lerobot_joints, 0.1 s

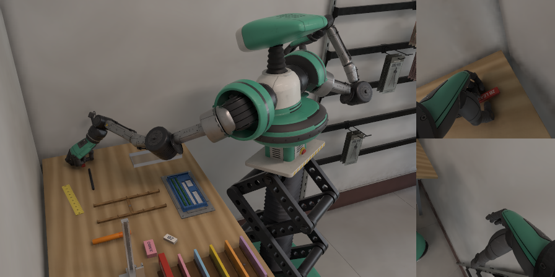R joints -43 43 116 142 111 -108 8, 175 -409 318, 0 0 -100, 100 0 0, 96, tips 15 -12 123, 21 106 124, 4 106 125, -13 107 122, -28 104 102. L joints 62 30 -41 48 14 -71 85, 688 421 -4, 18 -7 -98, -36 -93 0, 17, tips 17 -24 106, 17 -69 108, 6 -43 74, -10 -40 66, -21 -39 59. Torso joints 234. Base. Camera -560 1168 901, 53 -68 -50, -79 -62 1
{"right_j1.pos": -43.2, "right_j2.pos": 42.9, "right_j3.pos": 116.1, "right_j4.pos": 141.9, "right_j5.pos": 111.4, "right_j6.pos": -107.7, "right_j7.pos": 7.8, "right_grip.pos": 100, "right_thumb_x.pos": 15.0, "right_thumb_y.pos": -12.1, "right_thumb_z.pos": 123.1, "right_index_x.pos": 21.1, "right_index_y.pos": 105.7, "right_index_z.pos": 124.2, "right_middle_x.pos": 4.0, "right_middle_y.pos": 106.3, "right_middle_z.pos": 125.3, "right_ring_x.pos": -12.5, "right_ring_y.pos": 106.7, "right_ring_z.pos": 121.6, "right_little_x.pos": -28.1, "right_little_y.pos": 104.4, "right_little_z.pos": 102.2, "left_j1.pos": 61.6, "left_j2.pos": 30.1, "left_j3.pos": -41.1, "left_j4.pos": 48.4, "left_j5.pos": 14.4, "left_j6.pos": -70.6, "left_j7.pos": 84.5, "left_grip.pos": 18, "left_thumb_x.pos": 16.7, "left_thumb_y.pos": -24.3, "left_thumb_z.pos": 106.2, "left_index_x.pos": 17.2, "left_index_y.pos": -69.1, "left_index_z.pos": 107.7, "left_middle_x.pos": 6.5, "left_middle_y.pos": -43.2, "left_middle_z.pos": 73.7, "left_ring_x.pos": -9.9, "left_ring_y.pos": -40.0, "left_ring_z.pos": 65.9, "left_little_x.pos": -21.2, "left_little_y.pos": -38.9, "left_little_z.pos": 59.5, "t1.pos": 234.1, "forward.pos": 0.0, "left.pos": 0.0, "turn_left.pos": 0.0}

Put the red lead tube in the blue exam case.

{"right_j1.pos": -43.2, "right_j2.pos": 42.9, "right_j3.pos": 116.1, "right_j4.pos": 141.9, "right_j5.pos": 111.4, "right_j6.pos": -107.7, "right_j7.pos": 7.8, "right_grip.pos": 100, "right_thumb_x.pos": 14.9, "right_thumb_y.pos": -12.0, "right_thumb_z.pos": 123.1, "right_index_x.pos": 21.1, "right_index_y.pos": 105.6, "right_index_z.pos": 124.2, "right_middle_x.pos": 3.9, "right_middle_y.pos": 106.3, "right_middle_z.pos": 125.3, "right_ring_x.pos": -12.6, "right_ring_y.pos": 106.7, "right_ring_z.pos": 121.6, "right_little_x.pos": -28.2, "right_little_y.pos": 104.3, "right_little_z.pos": 102.2, "left_j1.pos": 61.7, "left_j2.pos": 30.1, "left_j3.pos": -41.1, "left_j4.pos": 48.4, "left_j5.pos": 14.4, "left_j6.pos": -70.7, "left_j7.pos": 84.5, "left_grip.pos": 16, "left_thumb_x.pos": 17.0, "left_thumb_y.pos": -26.3, "left_thumb_z.pos": 106.1, "left_index_x.pos": 17.2, "left_index_y.pos": -66.8, "left_index_z.pos": 107.9, "left_middle_x.pos": 6.5, "left_middle_y.pos": -44.0, "left_middle_z.pos": 73.2, "left_ring_x.pos": -10.0, "left_ring_y.pos": -40.0, "left_ring_z.pos": 65.8, "left_little_x.pos": -20.9, "left_little_y.pos": -38.8, "left_little_z.pos": 59.6, "t1.pos": 234.1, "forward.pos": 0.0, "left.pos": 0.0, "turn_left.pos": 0.0}
